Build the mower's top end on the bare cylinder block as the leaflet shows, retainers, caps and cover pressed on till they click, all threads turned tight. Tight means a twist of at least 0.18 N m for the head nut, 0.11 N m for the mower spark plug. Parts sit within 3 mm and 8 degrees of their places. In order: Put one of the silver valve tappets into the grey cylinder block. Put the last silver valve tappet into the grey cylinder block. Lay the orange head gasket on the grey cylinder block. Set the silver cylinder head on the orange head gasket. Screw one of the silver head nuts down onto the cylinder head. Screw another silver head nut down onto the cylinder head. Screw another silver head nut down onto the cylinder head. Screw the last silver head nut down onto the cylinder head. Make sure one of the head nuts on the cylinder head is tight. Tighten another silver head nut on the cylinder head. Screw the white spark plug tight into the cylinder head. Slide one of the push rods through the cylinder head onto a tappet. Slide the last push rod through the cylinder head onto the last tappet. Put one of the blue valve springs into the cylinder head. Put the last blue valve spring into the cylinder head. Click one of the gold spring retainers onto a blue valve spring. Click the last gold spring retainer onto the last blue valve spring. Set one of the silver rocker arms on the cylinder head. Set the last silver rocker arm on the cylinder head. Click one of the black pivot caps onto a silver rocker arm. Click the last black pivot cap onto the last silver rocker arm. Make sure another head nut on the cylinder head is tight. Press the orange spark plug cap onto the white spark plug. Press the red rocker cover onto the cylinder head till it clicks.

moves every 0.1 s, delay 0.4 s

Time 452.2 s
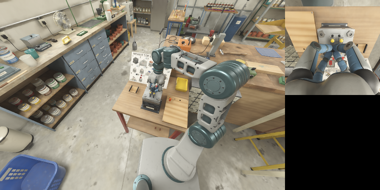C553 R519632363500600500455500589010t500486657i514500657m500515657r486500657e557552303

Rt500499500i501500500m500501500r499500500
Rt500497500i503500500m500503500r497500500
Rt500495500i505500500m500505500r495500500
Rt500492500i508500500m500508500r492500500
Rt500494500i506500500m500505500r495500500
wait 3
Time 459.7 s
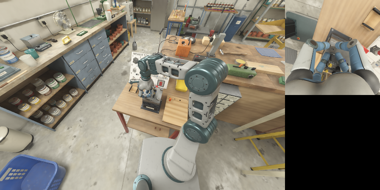C553 R501642359500600500560500580030t500476658i524500658m500525658r476500658e546553308

hold
R500500500
hold
hold
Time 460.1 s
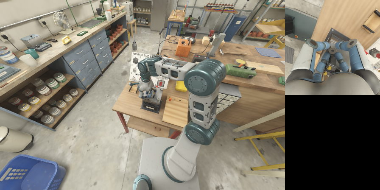C553 R501644359500600500556500583030t500476658i524500658m500525658r476500658e546555309

Rt500506500i494500500m500495500r505500500
hold
Rt500506500i494500500m500495500r505500500
Rt500500499i494500500r506500500
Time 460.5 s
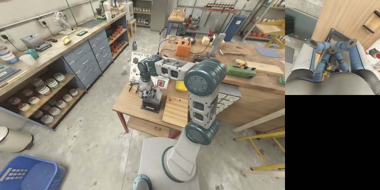C553 R501644359500600500556500583030t500476658i524500658m500525658r476500658e546555309

Ri499500500m500499500r506500500
Rt500511495i488500494m500487494r512500494
Rt500526487i467500478m500466479r532500479
Rt500530482i459500468m500459470r539500469
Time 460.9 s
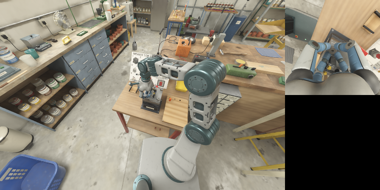C553 R501644359500600500556500583023t500480659i520500658m500521658r480500658e546555309

R500500501500504500500i460500470r538500471
R500500501500513500500t500531479i457500464m500457465r541500465
R500499501500514500500t500534476i453500459m500453460r545500460
R500499501500508500500t500536474i450500453m500451455r548500454
hold
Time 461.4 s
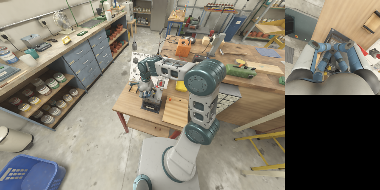C553 R501644359500600500556500583019t500481657i518500658m500519658r483500657e546555309

hold
Rt500528482i459500467m500460469r540500468
Rt500510495i484500492m500484492r516500492
Rt500499500i501500500m500501500r499500500
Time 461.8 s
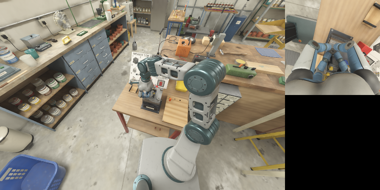C553 R501644359500600500567500574017t500482656i517500657m500518657r483500657e546555309

Rt500497500i503500500m500503500r497500500
Rt500496500i504500500m500504500r496500500
hold
Rr498500499
Ri503500500r498500500
Rm500501500r498500500
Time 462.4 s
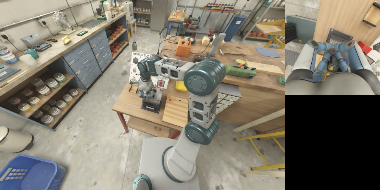C553 R501644359500600500568500574023t500479657i520500658m500521657r479500658e546555309

Rt500499500
R500500499500499500500m500501500
R500500499500492500500
R500500500500485500500
R500500500500488500500
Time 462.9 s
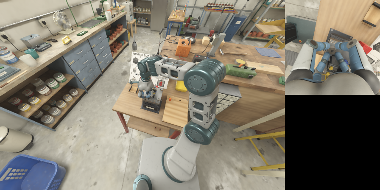C553 R501644359500600500568500574027t500477657i524500658m500523657r477500658e546555309

hold
R500500500
Rt500504501i494500500m500495500r506500500
hold
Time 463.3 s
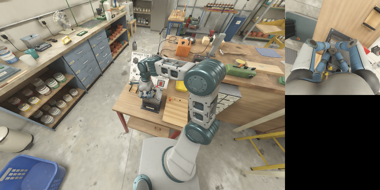C553 R501644359500600500559500581029t500476657i525500658m500524657r476500658e546555309

Rt500504500i494500500m500495500r506500500
Rt500501500i494500500m500499500r506500500
Rt500508497i489500495m500489495r511500495
Rt500522487i469500479m500468480r531500479
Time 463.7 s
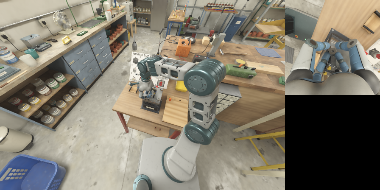C553 R501644359500600500556500583028t500477657i524500658m500524657r477500658e546555309

Rt500534476i454500460m500453461r547500459
Rt500536473i451500453m500450454r550500452
Ri452500454r549500453
hold
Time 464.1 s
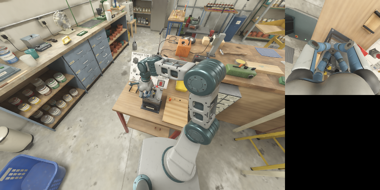C553 R501644359500600500556500583021t500480658i518500658m500520658r482500658e546555309

Rt500534475
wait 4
R501498500
hold
hold
R501498500500508501500
R501498500500515501500
R501498500500512500500
hold
hold
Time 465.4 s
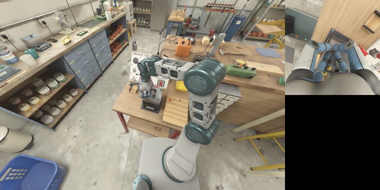C553 R501644359501600500556500583018t500482656i517500657m500519657r483500657e546555309

Rt500526483i460500468m500460469r541500467
Rt500509496i484500492m500485492r516500492
Rt500499500i501500500m500501500r499500500
Rt500497500i503500500m500503500r497500500
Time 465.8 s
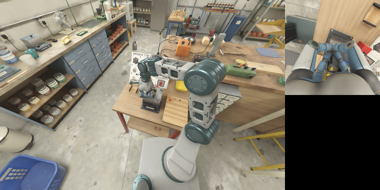C553 R501644359500600500567500574017t500482656i517500657m500518657r482500657e546555309

Rt500496500i504500500m500504500r496500500
R500499500r497500499
Rt500498499i502500499
Rt500501500
Rt500501500i502500500m500501500r497500500
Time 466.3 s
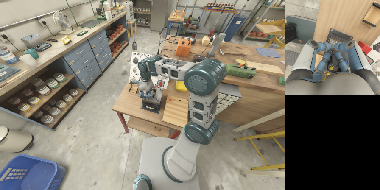C553 R501644359500600500568500574023t500479657i521500658m500521657r479500658e546555309

Rt500499501i502500500m500501500
R500500500500499500500m500502500
R500500500500491500500
R500500500500485500500t500498500i501500500
R500500500500489500500
hold
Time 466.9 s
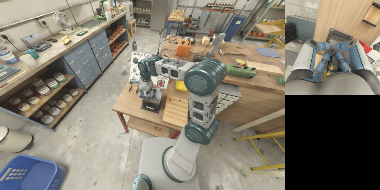C553 R501644359500600500568500574027t500477657i524500657m500524657r475500657e546554309

R500500500500499500500
Rt500504500i496500500m500496500r505500500
hold
Ri496500500m500496500r505500500
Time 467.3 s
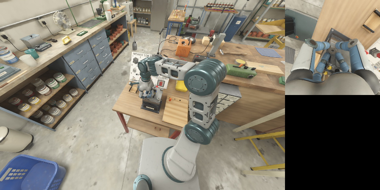C553 R501644359500600500556500583031t500475657i525500657m500525657r475500657e546554309

Rt500504500i496500500m500496500r505500500
Rt500499500i496500500m500496500r505500500
Ri496500500m500501500r501500500
Rt500507497i491500495m500490495r510500495
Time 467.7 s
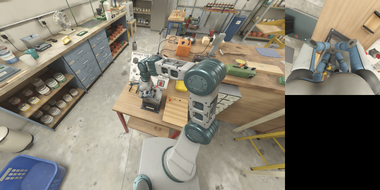C553 R501644359500600500555500583026t500477657i523500657m500523657r478500657e546554309

Rt500522489i470500481m500469481r531500480
Rt500532479i456500463m500455464r546500462
Rt500526484i462500471m500461472r540500470
Rt500527483i461500470m500461470r540500469
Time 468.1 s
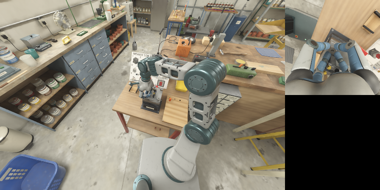C553 R501644359500600500556500583025t500477657i519500658m500521658r480500658e546554309

Rt500530481i458500465m500457465r544500463
Rt500533477i454500459m500453459r547500457
Rt500534475i453500456m500452456r549500454
hold
R500499500500501500500t500534476
R500499500500508500500
R500499500500515501500
R500499500500512501500t500532478i455500460m500454460r547500458
Ri454500459m500454459
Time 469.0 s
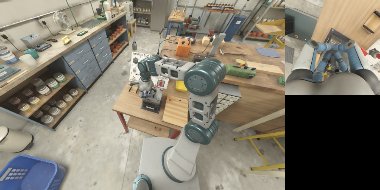C553 R501644359500600500556500583018t500481656i517500656m500518656r483500657e546555309

Rt500533476i453500456m500453457r549500454
hold
Rt500526484i461500470m500461470r541500468
Rt500509496i485500492m500485492r516500492
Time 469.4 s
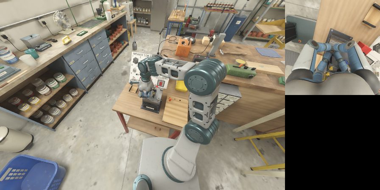C553 R501644359500600500567500574017t500482656i517500656m500518656r483500657e546554309

Rt500499500i501500500m500501500r499500500
R500499500t500497500i503500500m500503500r497500500
Rt500496500i504500500m500504500r496500500
Rr497500499
hold
Ri503500500m500503500r496500500
Rt500498500i504500500
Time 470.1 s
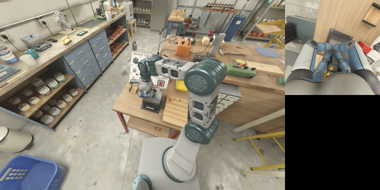C553 R501644359500600500568500574022t500479656i520500657m500520657r480500658e546554309

Rt500498501m500503500
Rt500498501
Ri501500501m500502501r499500500
Rt500499501m500501501
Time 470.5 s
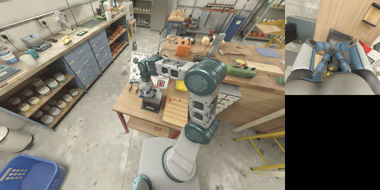C553 R501644359500600500568500574028t500477656i523500657m500523657r477500657e546554309

R500499500500498500500
R500499500500496500500
R500499500500495500500
R500499500500495500500
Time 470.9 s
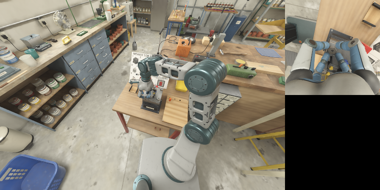C553 R501644359500600500568500573033t500474657i526500657m500526657r474500657e546554309

hold
hold
hold
hold
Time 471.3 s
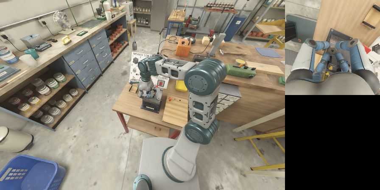C553 R501643359500600500564500577034t500473658i526500658m500527658r474500657e547554308

hold
R500501500
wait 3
R500489500
R501475500
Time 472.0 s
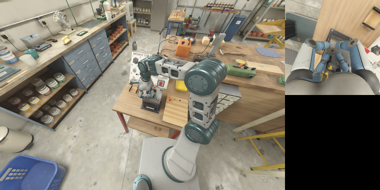C553 R501643359500600500562500578034t500473658i526500658m500527658r474500657e547554308

R504460500500502500500
R510453502500504499500
R529461508500508499500
R548476513500511500500
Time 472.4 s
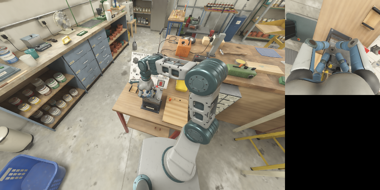C553 R501640359500600500562500578034t500473658i526500658m500527658r474500657e547554308

R560497516500513500500
R562514516499513500500
R559526516499513500500
R557532515500514499500e519506504
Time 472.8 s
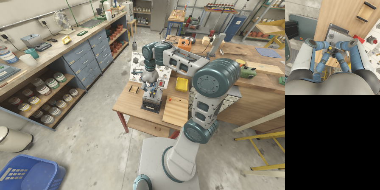C553 R510624361500600500569500573034t500473658i526500658m500527658r473500657e552551304

R553538514501514499500
R548543513501514500500
R542549512500513500500
R535554510500512500500
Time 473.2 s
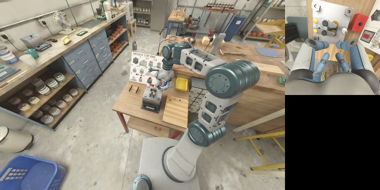C553 R535630368499600499582501558034t500473658i526500658m500527658r473500657e561551302

R524555506501511500500
R513551503501509499500
R505540501501505499500
R501528501501502500500
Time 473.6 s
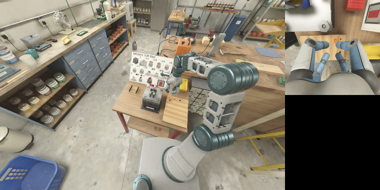C553 R555650373500600499592501540034t500473658i526500658m500527658r473500657e568555308

R500514500
hold
hold
hold
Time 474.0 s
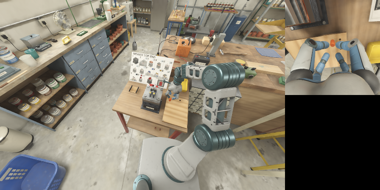C553 R560670374500600499595500530034t500473658i526500658m500527658r473500657e569561317

R500506500t500501500i498500500m500499500r501500500
R500512500t500504498i494500498m500494498r505500498
R499516500t500503500i497500500m500497500r503500500
R499515500t500503499i496500499m500496499r504500499
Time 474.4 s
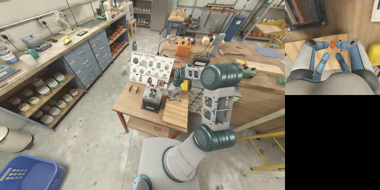C553 R560672375500600500595500530034t500473658i526500658m500527658r473500657e569562318

R500512500t500501501i500500501m500499501r501500501
R500508500t500502499i496500499m500496499r503500499
R500504500t500499500i501500500m500501500r499500500
Rt500500501i501500500m500501500r500500501
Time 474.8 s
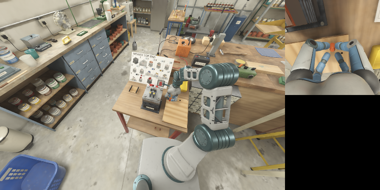C553 R560677375500600500595500530028t500476657i523500657m500523657r477500657e568564320

Rt500500501r499500501
Rt500504501i496500501m500496501r503500501
Rt500506499r505500500
Rt500506499i495500500m500496500r505500500
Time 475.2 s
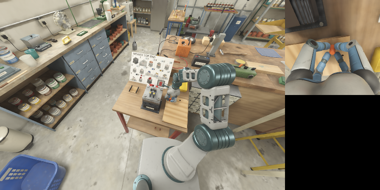C553 R560680375500600500595500530026t500477657i522500657m500522657r478500657e568566322

Rt500506500i494500500m500495500r505500500
Rt500500501i494500500m500497500r505500500
Rt500501499i497500498m500497498r503500498
Rt500504497i493500496m500492496r508500496
Rt500508495i488500493m500488493r512500493
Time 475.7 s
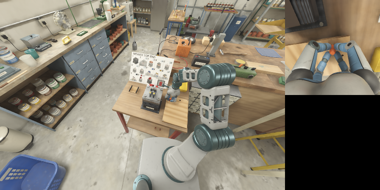C553 R560680375500600500595500530018t500482657i518500658m500519658r481500658e568566322

Ri488500493m500488494
hold
hold
R500490500
